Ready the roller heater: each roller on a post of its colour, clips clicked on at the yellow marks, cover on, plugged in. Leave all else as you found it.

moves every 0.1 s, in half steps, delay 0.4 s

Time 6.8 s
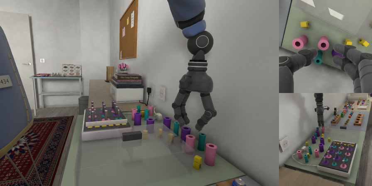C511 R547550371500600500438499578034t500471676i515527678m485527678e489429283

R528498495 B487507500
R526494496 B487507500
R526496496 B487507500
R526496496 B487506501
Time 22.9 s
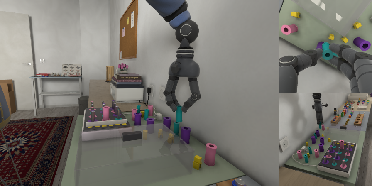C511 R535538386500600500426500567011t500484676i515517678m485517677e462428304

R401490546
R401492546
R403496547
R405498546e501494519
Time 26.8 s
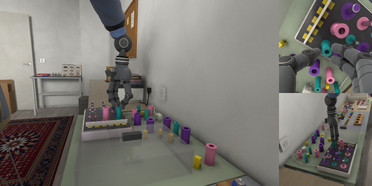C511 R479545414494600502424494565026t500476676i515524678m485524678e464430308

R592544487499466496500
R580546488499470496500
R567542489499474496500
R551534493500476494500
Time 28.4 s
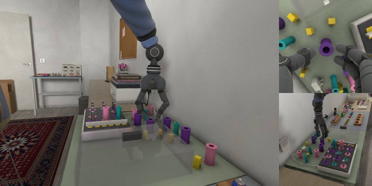C511 R515557408499600500402499520040t500468676i515531678m485530678e467433315

hold
hold
hold
hold
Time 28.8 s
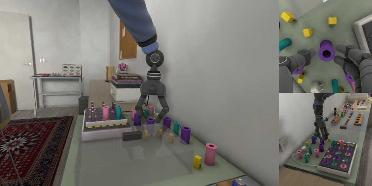C511 R515561408499600500402499521040t500468676i515531678m485530678e468435315

Rt500504500i500495500m500496500
Rt500505500i500494500
Rm500496500
Rt500505500i500494499m500496500
Rt500499500i500499499m500496500
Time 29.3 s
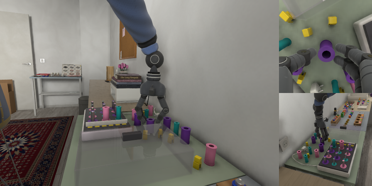C511 R515562408499600500402499521040t500468676i515531678m485530678e469436315

Rt500499500m500496500
Rt500504499i500496499m500499500
Rt500512496i500492498m500496498
R498496499t500514496i500491498m500494498
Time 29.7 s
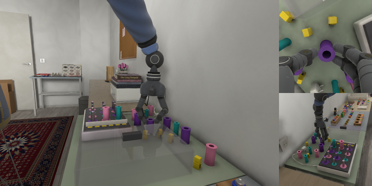C511 R515562408499600500402499521030t500473677i515525678m485526678e469436315

R498480499m500493498
R496458501t500511497i500490497
R490436506i500489497m500492498
R481424509e480462505
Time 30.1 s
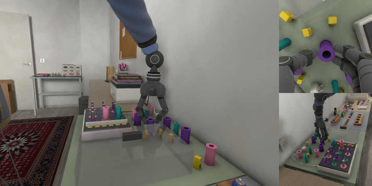C511 R515562408499600500402499521028t500474676i515525678m485525678e469436315

R457422522t500512496i500488496m500491497e476456506
R429430533t500514495i500487496m500490497e479462509
R413442539t500515495e482468512
R410450543e484472514
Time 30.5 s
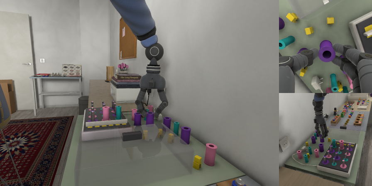C511 R513550409499600501402499521028t500475676i515525678m485524678e465429314

R405460546e487478519
R403468547e490482522
R410480543e494488523
R422494537
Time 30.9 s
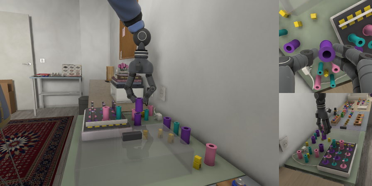C511 R499538416500600500402500521027t500475676i515525678m485524678e461422315

R445510527
R467520516
R483514508
R493504502
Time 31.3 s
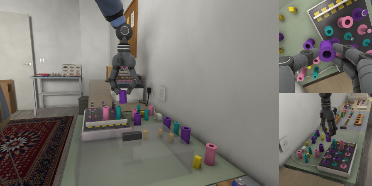C511 R479532425500600500402500521027t500475676i515525678m485524678e458417320

R498498501
hold
hold
R499502502498500501500
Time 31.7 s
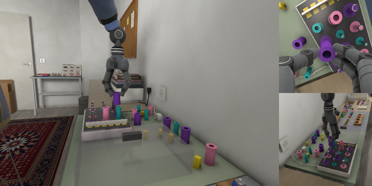C511 R473536428499600500402499521027t500475676i515525678m485524678e459418323

R499506502497500503500
R499510502
R498512501
R498516501
R498520501
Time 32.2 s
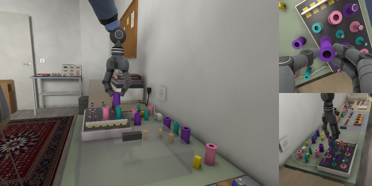C511 R474536428498600500402498521027t500475676i515525678m485524678e459419324

R498528501
R498534501e512518509
R498534501
R496528501
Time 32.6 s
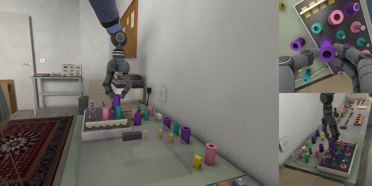C511 R474539428498600499402498521027t500475676i515525678m485524678e460420324

R498518501
R498508501
R498502501
hold
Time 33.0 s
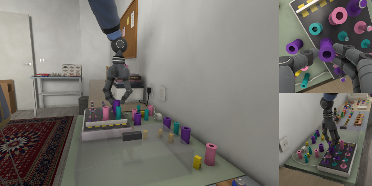C511 R473548428497600499402498521027t500475676i515525678m485524678e463425326

hold
Rt500507498i500493498m500495499
R498500501t500499500i500499500m500499500
Rt500499500i500501500m500501500
R498494499t500498500i500503500m500503500
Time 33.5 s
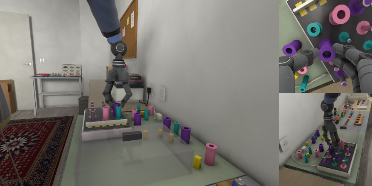C511 R473550428497600499402498521029t500473677i515525678m485525678e464426326

R498480499t500497500i500504500m500504500
R500462500t500496500i500504500m500504500
R515446498
R535444495t500498500e483476494
R564464486m500501500e491486496
R590488480e503504497
R603508479e512520501
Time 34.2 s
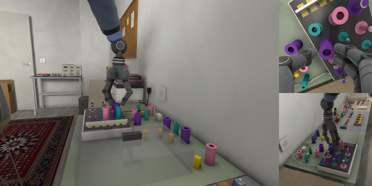C511 R474544428498600499402498521037t500470677i515530678m485529678e462423324

R603520479501500498500e515524506
R599526478
R596526480
R596530480499500496500
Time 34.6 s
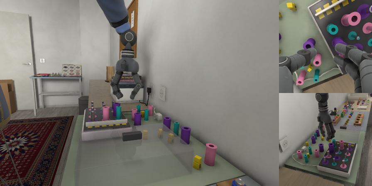C511 R491539424497600499402497521040t500468677i515531678m485530678e461422323

R594534479
R585532483501500496500e518530519
R574528484
R557520488
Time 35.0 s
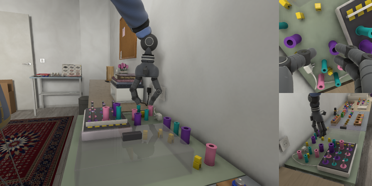C511 R513545419497600500402497521040t500468677i515531678m485530678e465428326

R537516493501500496500
R517506498
hold
hold
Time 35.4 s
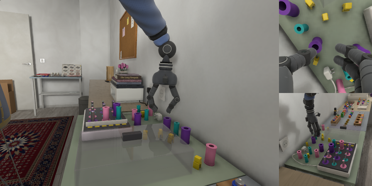C511 R531552415498600500402498521040t500468677i515531678m485530678e468433330

R498498501
R498500501
R498510501499500498500
R498520501e515528500
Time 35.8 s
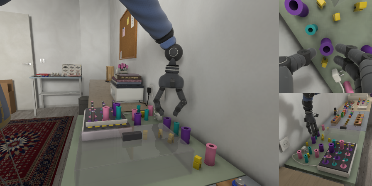C511 R535554414499600500402499521040t500468677i515531678m485530678e469434330

R496526501e520544493
R498528499e518540494
R498522499e512526501
R498514501
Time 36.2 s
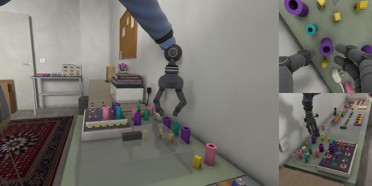C511 R535556414500600500402500521040t500468677i515531678m485530678e470437330

hold
hold
hold
R498498501t500505500i500494500m500495500
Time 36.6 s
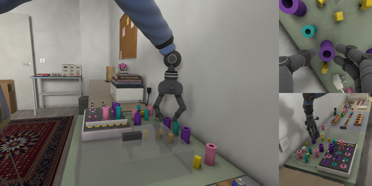C511 R535562414500600500402500521040t500468677i515531678m485530678e473442329

hold
Rt500505500m500495500
Rt500505500i500494500m500495500
Rt500500499i500494500m500499500
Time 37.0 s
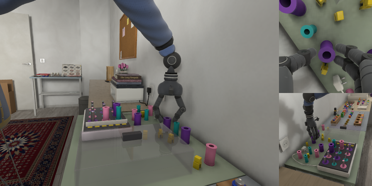C511 R535562414500600500402500521039t500469677i515530678m485530678e473442329

Rt500502499i500499499m500499499
Rt500508497i500496498m500494498
Rt500514496i500493497m500490497
R498486501t500514496i500491497m500489497
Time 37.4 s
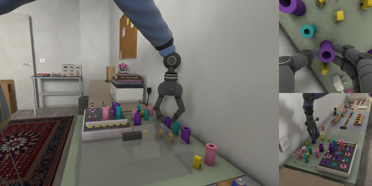C511 R535562414500600500402500521029t500473677i515524679m485526679e473442329

R496470501i500490497
R491452504t500513496m500488497
R483438508
R463440521m500487496
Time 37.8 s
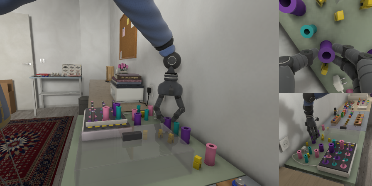C511 R535562414500600500402500521027t500475676i515523678m485525678e473442329

R437450537t500514495i500490497
R417460549t500515495i500489497e486474515
R410466551
R408468552
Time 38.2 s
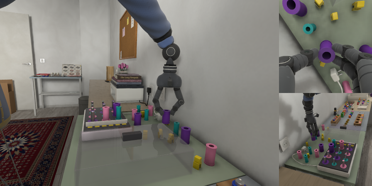C511 R533552416500600500402500521027t500475676i515523678m485525678e470437328

R408470550
R410472551
R410474553e490482529
R408476552
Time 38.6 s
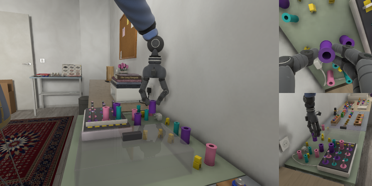C511 R515544426501600500402501521026t500475676i515523678m485525678e467431330

R408476552e480468538
R408480552e470458544
R408480552e476470543
R413488550
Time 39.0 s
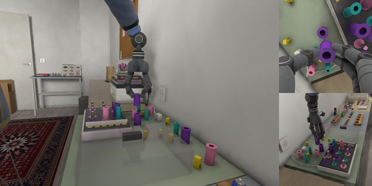C511 R493537438501600500402501521026t500475676i515523678m485525678e463425335

R422496544
R439506536
R459514524
R476514514
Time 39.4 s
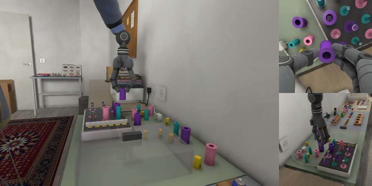C511 R474534450501600500402501521026t500475676i515523678m485525678e458417344

hold
hold
hold
hold
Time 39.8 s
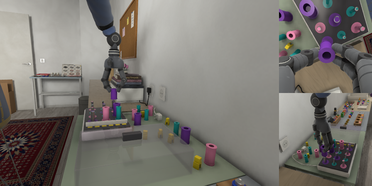C511 R464536455500600500402500521026t500475676i515523678m485525678e458419349

R498502501499498502500
R498506499501498502500
R498508499
R498508499
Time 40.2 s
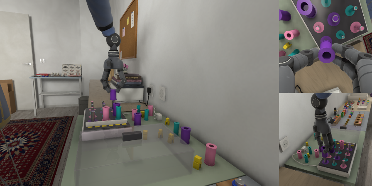C511 R464537455500600500402500521026t500475676i515523678m485525678e459419349

R496514501
R496520501
R498528501e509516504
R498534501e511518507
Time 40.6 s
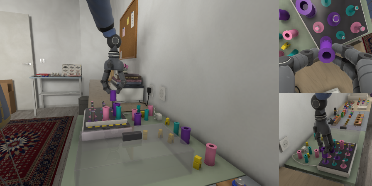C511 R464538455499600501402499520026t500475676i515523678m485525678e460421348

R498532501e513522505
R498526501e514522504
R498518501e510516503
R498510501e506510502
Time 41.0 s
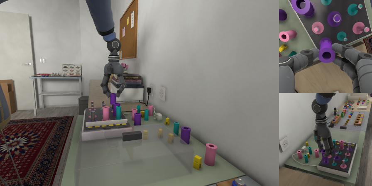C511 R464544455499600501402499520026t500475676i515523678m485525678e461423349

Re504506501
hold
hold
hold
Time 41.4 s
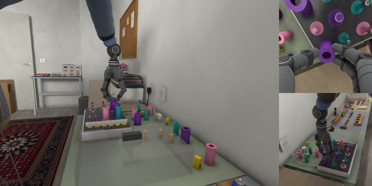C511 R464550455499600501402499520026t500475676i515523678m485525678e463426350

R498500501t500511497i500492497m500490497
Rt500504499i500497499m500496499
Rt500499500i500501500m500501500
R498496499t500498500i500502500m500502500
R498484499t500497500i500503500m500503500
R499468502t500496500i500504500m500504500
R503450503t500496500i500506500m500504500
R513442505m500502500
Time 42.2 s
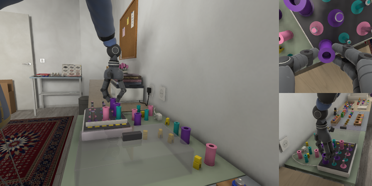C511 R464550455499600501402499520029t500474677i515524678m485527678e463427350

R540456514e487482511
R571480523t500499500i500501500e493496527
R584504526
R584522526
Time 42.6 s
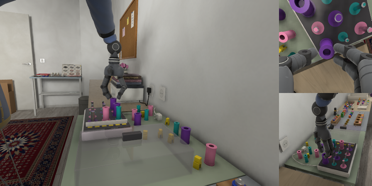C511 R465542455499600501402499520038t500469677i515529678m485531678e461422349

R580534525499500498500
R575540522
R563540519e511534538
R552538516e510532534
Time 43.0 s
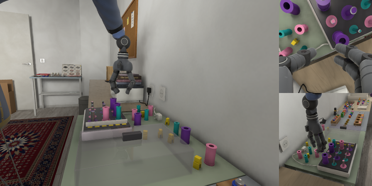C511 R478539459498600501402498520040t500468677i515531678m485531678e460422354

R534534511
R519528507
R509514504
hold
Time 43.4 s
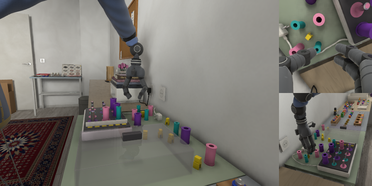C511 R495548464498600500402498520041t500468677i515531678m485531678e462429362

hold
hold
R496504499501502498500t500504500i500495500m500495500
R498512499t500505500m500494500
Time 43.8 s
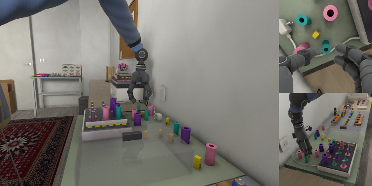C511 R501554465499600500402499520041t500468677i515531678m485531678e464434366

R498518499t500505500i500495500m500494500
R498522501t500502499i500498499m500498499
R498522501t500507498i500494498m500495498
R498520501t500503499i500498499m500497499
